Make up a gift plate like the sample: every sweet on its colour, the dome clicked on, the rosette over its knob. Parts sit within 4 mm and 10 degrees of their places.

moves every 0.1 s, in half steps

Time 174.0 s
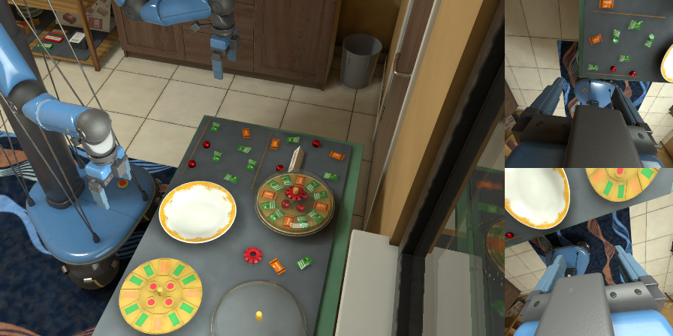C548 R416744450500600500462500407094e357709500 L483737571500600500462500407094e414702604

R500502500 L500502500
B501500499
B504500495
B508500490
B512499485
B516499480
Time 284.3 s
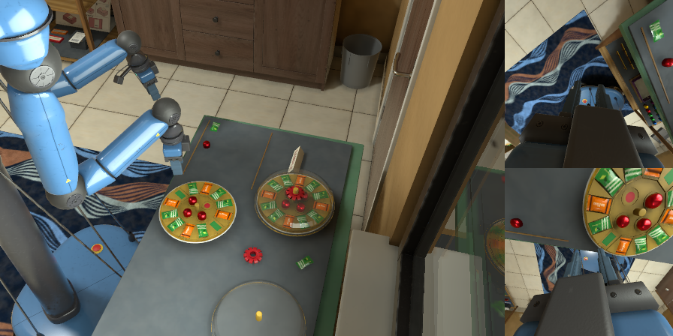C548 R450772500502600506511505401034e391735445 L420774584519598510551499414030e340735541

R535516611508446494500
R533524611508446494500
R535530611508446492500
R535534609508448490500
R535536609508448490500
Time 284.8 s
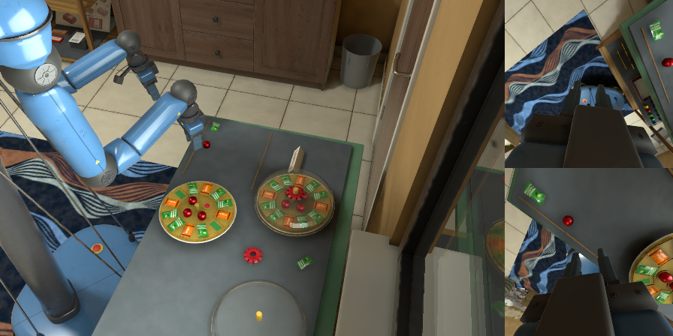C548 R459778530504599513559508420034e406734462 L419774584519598510551499414030e340735541

R535536609508448490500
R537536609508448488500
R535538609508448486500
R533538605508450486500
R531536591506458488500
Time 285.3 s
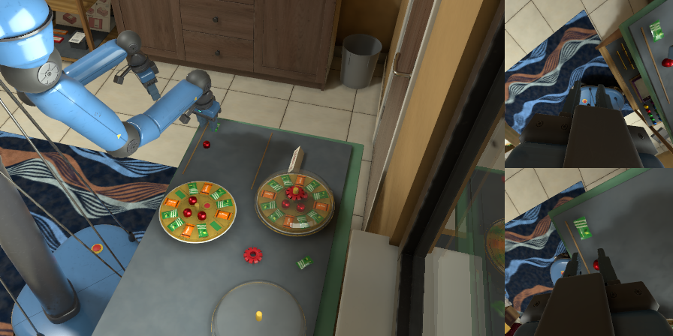C548 R467787557506598521588504453034e419726482 L419774584519598510551499414030e340735541

R524530569504468490500
R513520538504482494500
R506510510
hold
R502502498500500500500
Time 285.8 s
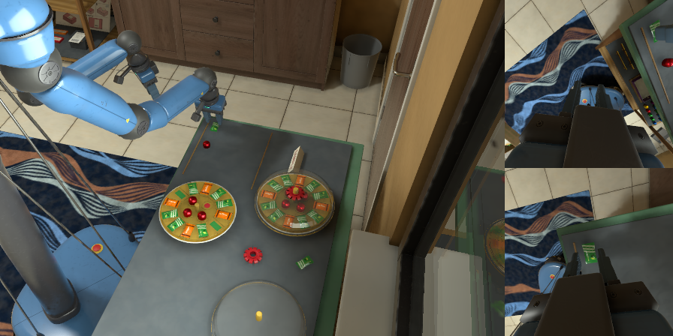C548 R472791570507597525596500472034e423721490 L419774584519598510551499414030e340735541

hold
hold
hold
hold
R500518498
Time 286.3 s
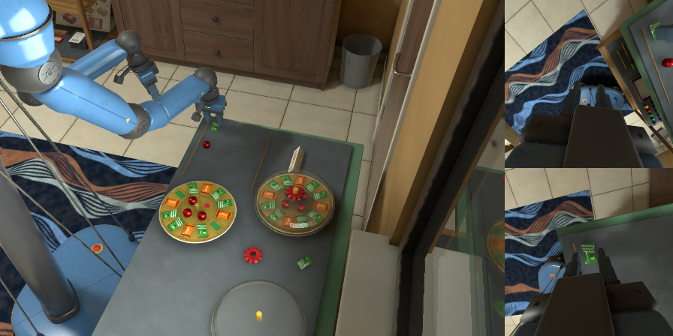C548 R472792570507597525596500472034e423721490 L419774584519598510551499414030e340735541

R500532498500498500500
R500530500
R500522502502500500497
R500516500500500500496
R500510500
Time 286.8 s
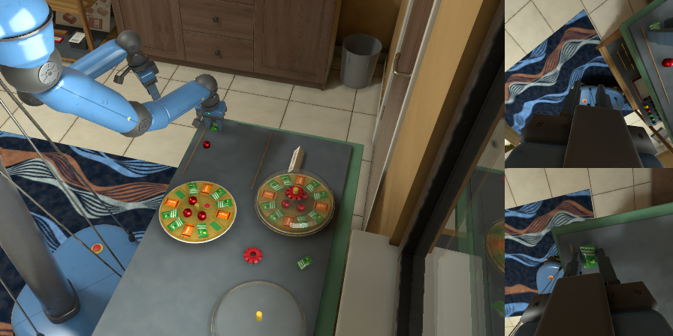C548 R472798570507597525596500473030e424720492 L419774584519598510551499414030e340735541

R500504500500500500497
hold
R500502500500500500497
hold
hold
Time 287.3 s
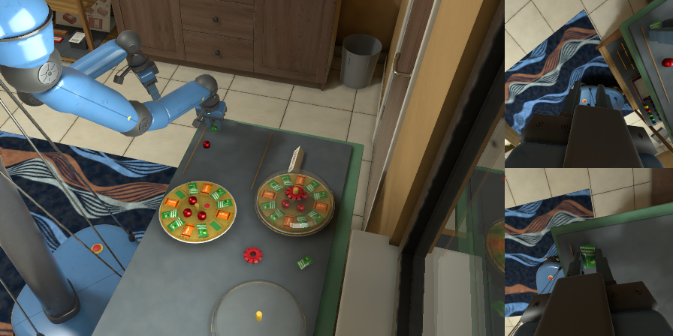C548 R472798570507597525596500473026e425719492 L419774584519598510551499414030e340735541

R498478488500508500500
R493458470498520504500
R484462442494540506500
R478474417492558508500
R475484403492568510500
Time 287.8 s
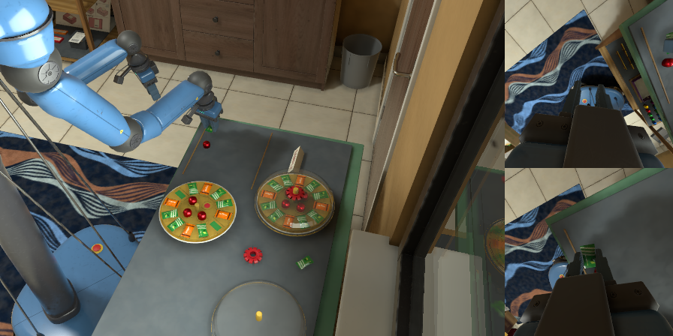C548 R469790561509597521588502453026e418727481 L419774584519598510551499414030e340735541

R475488401492570508500
R475490401492570506500
R475490401492572504500
R475488401492572502500
R473486403492570500500
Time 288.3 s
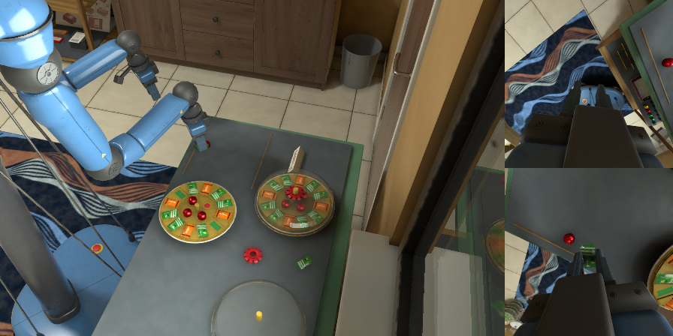C548 R462786531513599506534501406026e406734464 L419774584519598510551499414030e340735541

R473486401494572498500
R475488401494572496500
R475488401494570494500
R475490401496570492500
R475494401496570490500
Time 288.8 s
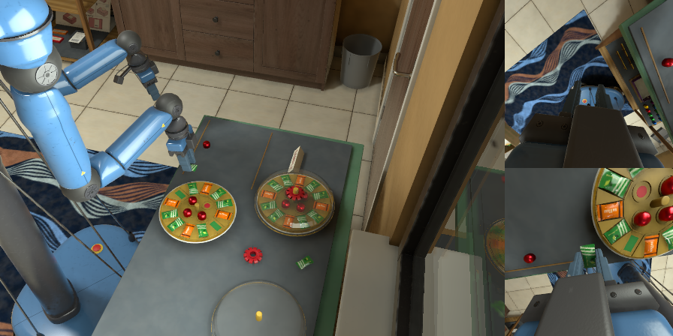C548 R455781504516598492468498405026e394736448 L419774584519598510551499414030e340735541

R475500405496568488500
R478508417496558490500
R484512434498546492500
R491510464498526494500
hold
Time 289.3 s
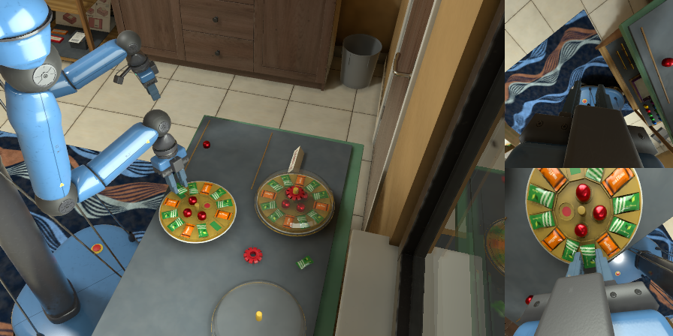C548 R450782485518597482429500430026e384734438 L419774584519598510551499414030e340735541

hold
hold
hold
hold
hold
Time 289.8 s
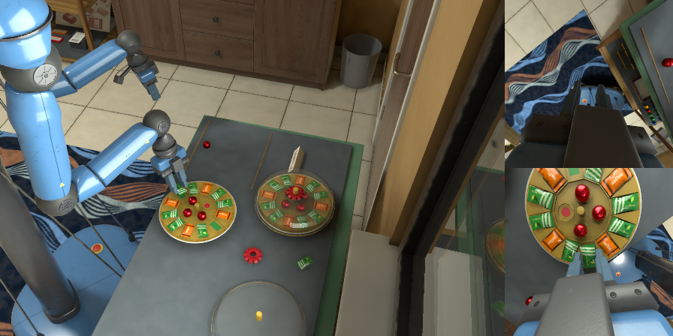C548 R450782485518597481428500430026e385734438 L419774584519598510551499414030e340735541

R500512500
R500522500
R500524500
R500518500
R500512500
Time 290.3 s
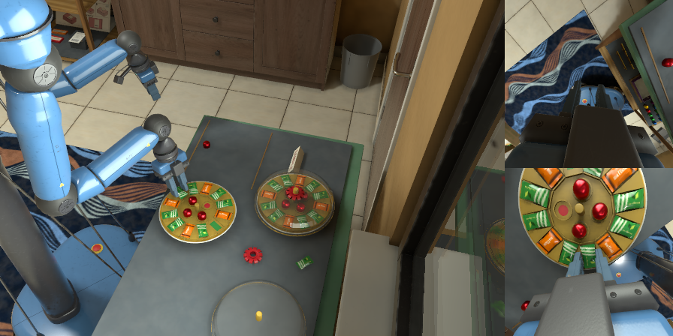C548 R450786485518597481428500431026e384734438 L419774584519598510551499414030e340735541

R500510500500500500505
hold
hold
hold
hold
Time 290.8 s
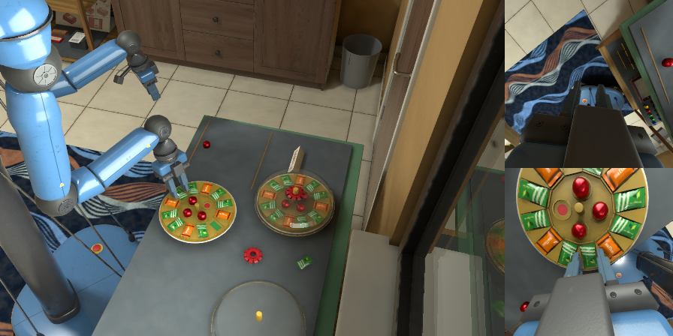C548 R450787485518597481428500431031e384734438 L419774584519598510551499414030e340735541

hold
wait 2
R516474492502494500500
R535448481502484500503
R567452464504472500500
R594470447504460500500
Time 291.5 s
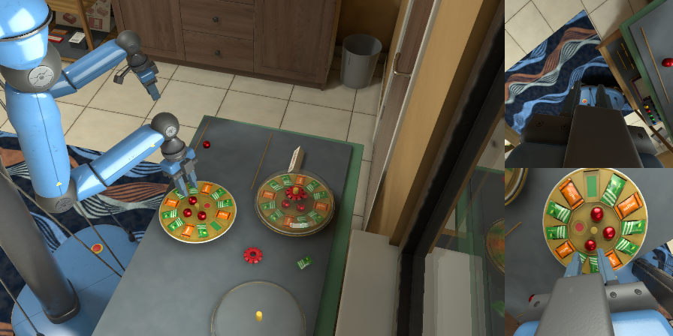C548 R461778479520597487440502420034e384734440 L419774584519598510551499414030e340735541

R608484439504454498500
R612494439504452496500
R614498439504452492500
R612502439502452492500
R612504437502454492500
